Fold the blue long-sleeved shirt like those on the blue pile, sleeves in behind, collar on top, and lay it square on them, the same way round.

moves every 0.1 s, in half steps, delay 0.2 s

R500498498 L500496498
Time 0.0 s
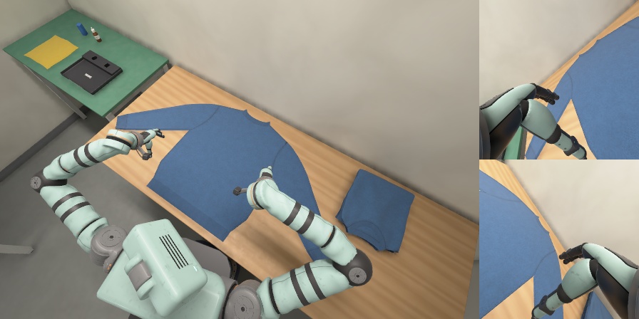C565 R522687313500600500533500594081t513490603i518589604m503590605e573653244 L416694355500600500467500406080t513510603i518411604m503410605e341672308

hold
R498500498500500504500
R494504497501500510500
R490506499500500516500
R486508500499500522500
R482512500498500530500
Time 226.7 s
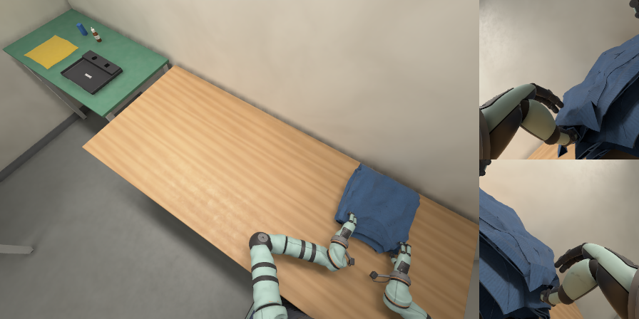C565 R666742259537572558539431561044t513509605i517566606m503566605e687721159 L621741288537572559461569439043t513490605i518434605m503434605e521723262

R487472478 L487472478t500489501
R490464483 L488462482t501489501
R492460487 L492460487
R495472493e503488504 L495472493
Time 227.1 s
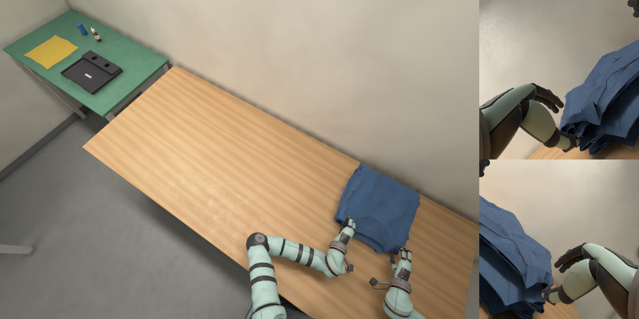C565 R663738253538572558539431561041t513512605i517566606m503566605e687722157 L617738282537572558461569439047t512494604i518434605m503434605e519723261

Re503490504
hold
hold
R497486492498500502500t500497500i500503500m500503500 L495486493498500502500t500503500i500497500m500497500
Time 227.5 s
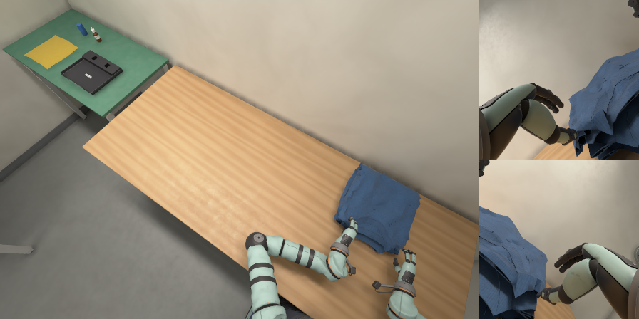C565 R662732252538572559539430561041t513513605i517566606m503566605e688721157 L616732281537572558461569439041t513488605i518434605m503434605e518722262

R492474485493502505500t500492500i500508500m500509500 L487474490493500505500t500509500i500491500m500491500e499486508
R489462478489502509500t500487500i500514500m500514500 L481462488487498506500t500514500i500486500m500486500e499480510
R487452474485504510500t500483500i500517500m500517500 L477452487483498510500t500517499i500483500m500483500e501480510
R486444470480504512500t500483499i500516499m500516500 L476444485482498512500t500516498i500486499m500484500e505476511
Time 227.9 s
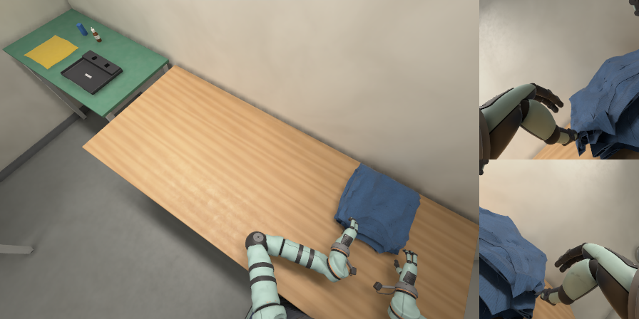C565 R661730251536574556540433562046t513510605i517569606m503569605e688721157 L615730280536574557460567438046t513490605i518431605m503431605e518721262

R485440472478504513500t500489498 L476440483480498514500i500491498e510474513
R489438474478504515500 L478438485478498515500
R491438477478504515500 L479438487476498515500
R492438479478504515500e478486552 L481436488476498515500
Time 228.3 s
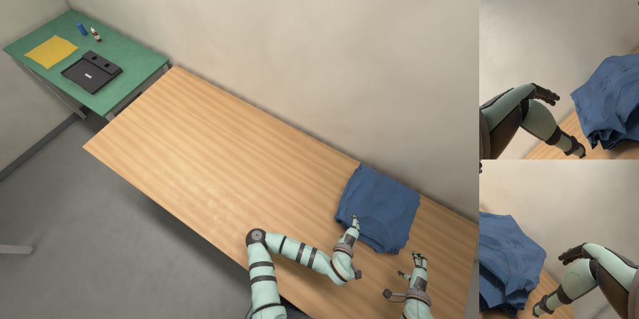C565 R658719244530584545547446569081t513492604i517587605m503588606e687720161 L610719277529584546456554429080t513509604i518412605m503412606e519715265

R492436481476504515500e496452548 L481436488476500515500i500497499e522440521
R492436483476502515500e524402531 L483438490476500515500
R494434483478502515500e541366509 L485436490476498515500
R496440483480502516500e533372496 L487442490478498513500
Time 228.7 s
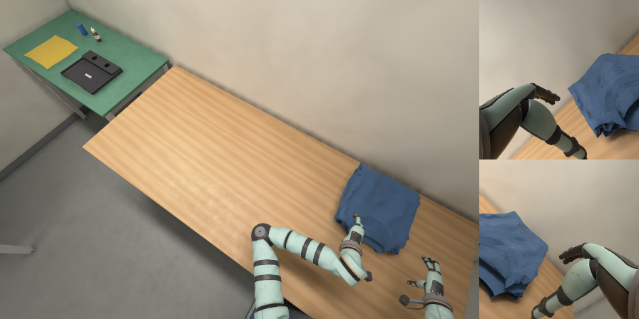C565 R657707239520594529555465576081t513489603i518589604m503589605e683715171 L605706274518594530451535420080t513511603i518414605m503410605e524706269

R499448488480502514500e519396492 L491448491480498512500
R499458492484502512500e509428495 L493458495485500510500
R499470494491502509500e502456496 L494472497489500507500
R498482496495500505500 L498484498494500503500
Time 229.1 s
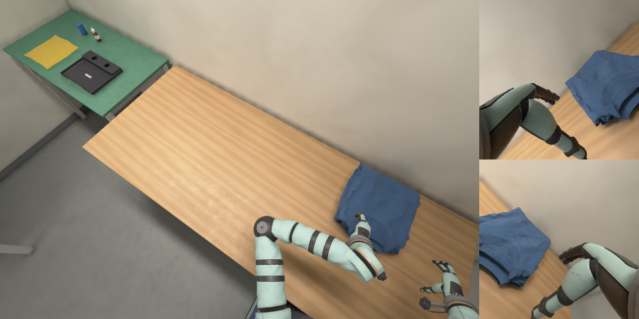C565 R656695236511599513559483579081t513489603i518589604m503589605e691688171 L602694272509599515450517415080t513511603i518412605m503410605e525688271

hold
hold
hold
hold
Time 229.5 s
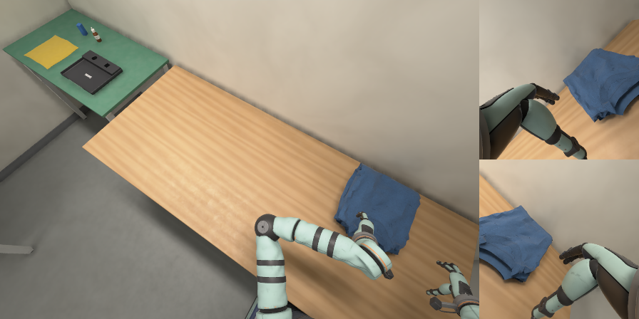C565 R656691235506599508560489580081t513489603i518589604m503589605e691681170 L601691272505599509449510415080t513511603i518412605m503410605e525683271

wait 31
Lt512494502i500495498m500498500
Lt536472499i502483492m500490498
Lt549446486i503475485m500474491
Lt537427469i504471478m501466483
Lt502425460i503482484m501473483
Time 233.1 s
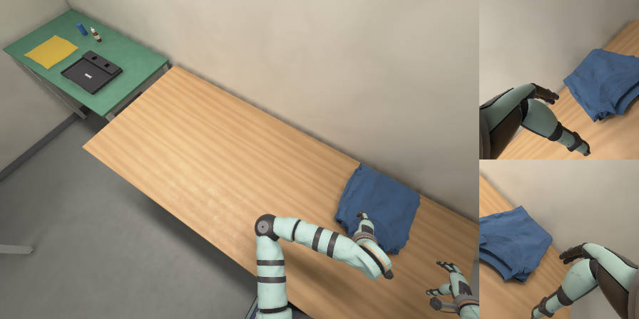C565 R655691236506599509560489580081t513489603i518589604m503589605e691681170 L601691272505599509449510415080t526504605i518408603m503407605e525683271

Li502492492m500488491
Li501498497m500494494
Li501498498
Lt495497499
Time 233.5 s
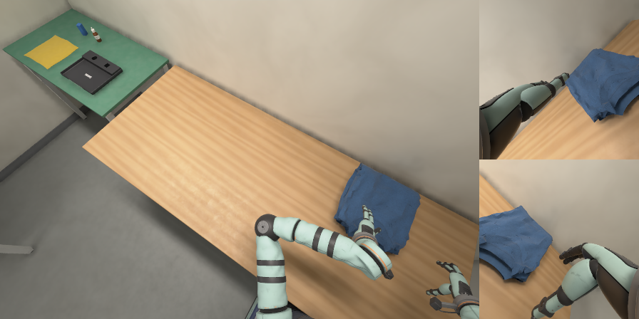C565 R656691236506599509560489580081t513489603i518589604m503589605e691681170 L601691272505599509449510415031t559421566i522381584m504374589e525683271

Rt502501501i500501500
Rt521514502i501508497m500505499 Lt498499500i500499499
Rt544539495i502516492m500513497 Li500499498
Rt548564478i504525483m500525492
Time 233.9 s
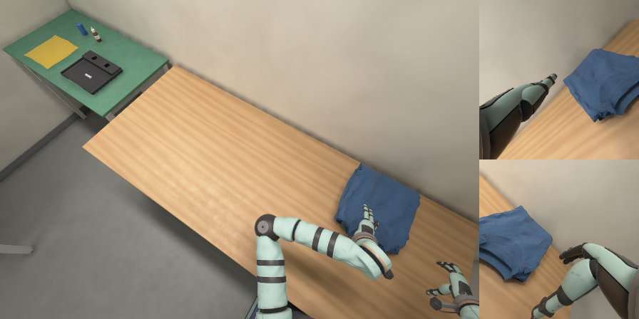C565 R656691236506599509560489580081t513489603i518590604m503589605e691681170 L601691272505599509449511415025t548413563i523379582m504371586e525683271

Rt525576463i504523481m500532484
Rt493566463i503515486m501524485 Li500499499
Rm501514488 Lt501500500
Rt484517491i501505494
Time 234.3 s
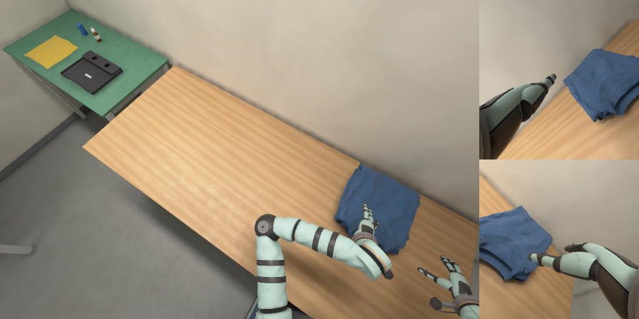C565 R656691236506599509560489580054t567546587i521612590m503614598e691681170 L601691272505599509449510415024t546413563i523380583m504371586e525683271

Rt491505499i500503496m500503497 Li500499498
R502498502t496502499 L502496502t498499500
R508498515i500503497e497508506 L511498511
R514498532502498498500t499501500e495514511 L521500525502502498500t499500500i500499499
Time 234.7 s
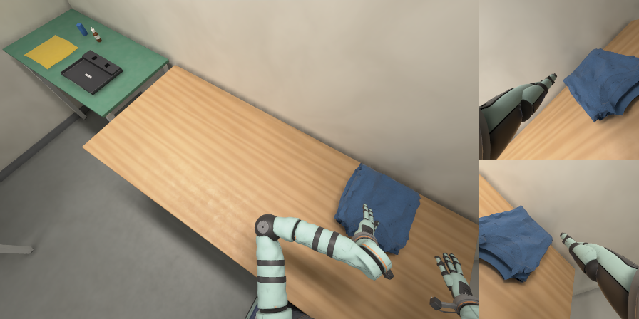C565 R655691236506599509560489580025t549586563i522618585m504628586e691681170 L601691272505599509449510415025t548413563i523379581m504371586e525683271

R520500547502496498500e485536524 L532502538502504498500
R527504558504494498500i501502498 L541504547502504498500t501500500
R531508562504494497500i501502497 L546508552504504497500i500498498e553554492
R530514564504494497500 L548514554506506497500e554556488
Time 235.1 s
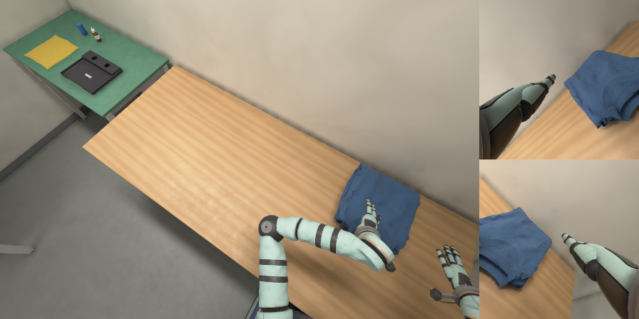C565 R659691242506599509558489581025t547587563i522620583m504629586e689684173 L606691277506599509448511416024t546413563i523380582m504371585e530688271

R532518564506494497500i500500499 L548518554506506497500e548546486
R531520562506492497500i500499501 L544518552506504497500e540536487
R529522558506492497500e473534521 L540522549506504497500
R529526556506494497500 L540526549505506495500
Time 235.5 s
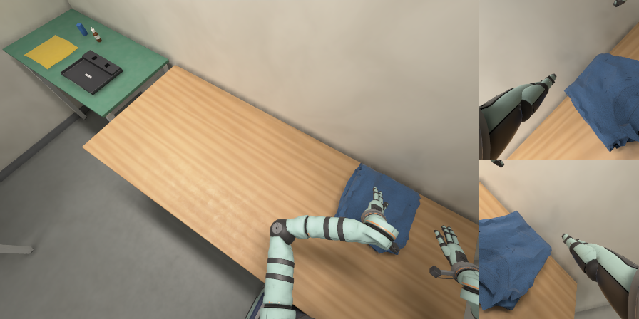C565 R666694258507599512554486583026t547587563i523621580m504629586e683695180 L617695290508599511444514418025t547413563i523379581m504371585e540698269

R528528554507494495500 L539526547505506495500
R528530552507494495500 L537530545506506497500
R528530550506494497500 L537530545506506497500
R526534548506492497500 L533532544507504495500
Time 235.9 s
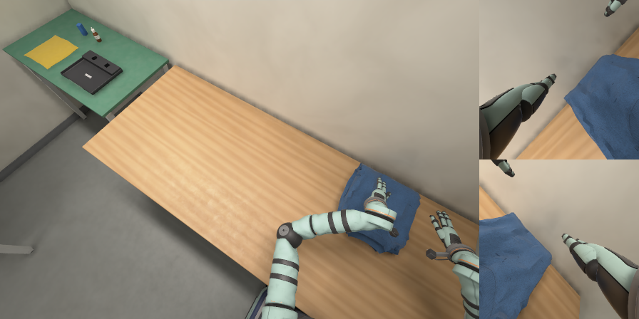C565 R673701271508599515549483585025t547587563i523620581m504629586e679700184 L626701302510599513442516420025t547413563i523379581m504371585e546702267

R527534544506492497500 L531532540505504495500
R525534541 L530534538505506495500
R525536539506496499500 L526536537507504495500
R524540535506496497500 L524540537
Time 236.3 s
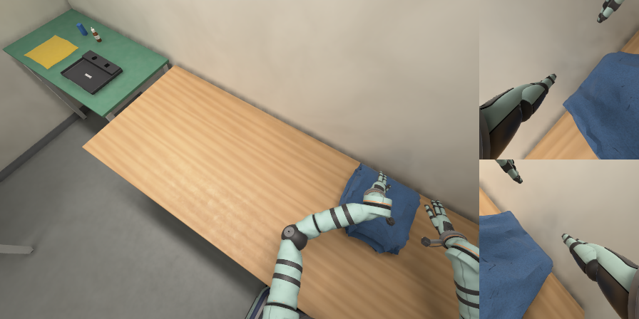C565 R678708281510598518545480587025t547587563i523620582m504629586e676700186 L633708311512598516439520423025t547413563i523379581m504371585e551703266

R522548533506498497500 L524548533504502497500
R520552531506500497500 L523552529507502495500
R517552526506500497500 L517552526
R514546520 L514546520504500497500
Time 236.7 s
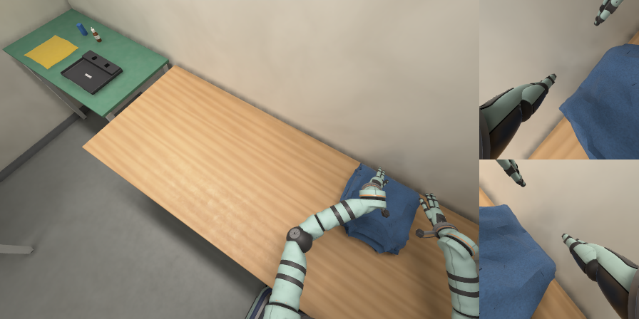C565 R684717290510597521542477588025t547587563i523620582m504629586e672701189 L639717319514597517438523425025t547413563i523379581m504371585e555704264

R510536513504500498500 L510534513
R505522507 L505522507502498496500
R500510500 L500508502
hold
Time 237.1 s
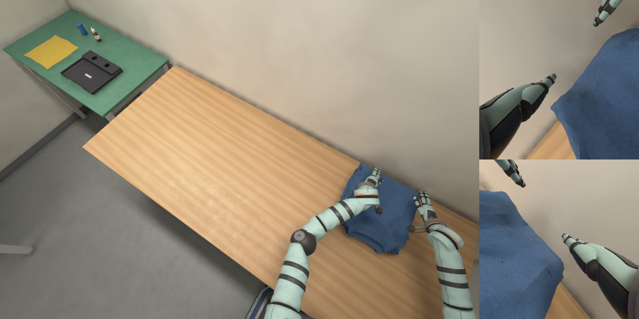C565 R688729296512596524542473587025t547587563i523620582m504629586e668703192 L644730326517596520438526426025t547413563i523379581m504371585e559706262

R498496496
hold
hold
L498496496
L499496494
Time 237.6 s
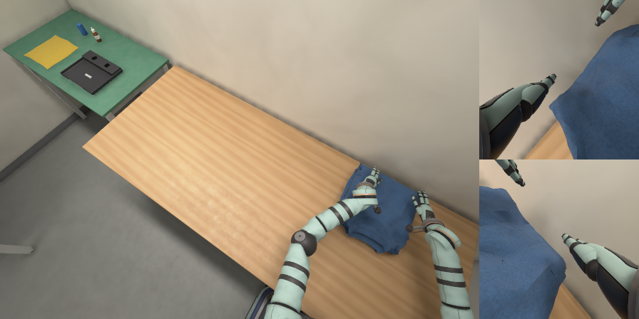C565 R689731297512596525542473587025t547587563i523620582m504629586e668703192 L644731327518596521439528426025t547413563i523379581m504371585e559706261

R497496494
hold
R498496496
hold
hold
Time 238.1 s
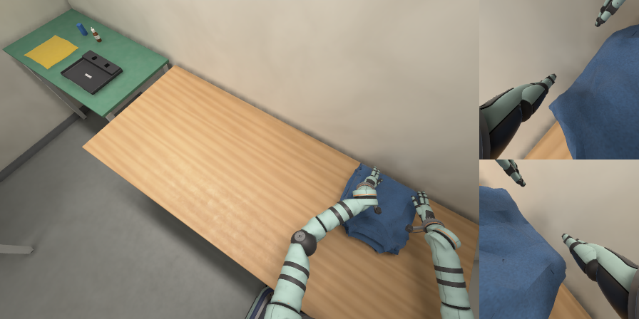C565 R689731297512596525542473587025t547587563i523620582m504629586e668703192 L644731326518596521439528426025t547413563i523379581m504371585e559706261

R498500496 L498500498
R498506496 L496506498
R500514496 L496514498
R500518498 L498518500
R500524498 L498522500
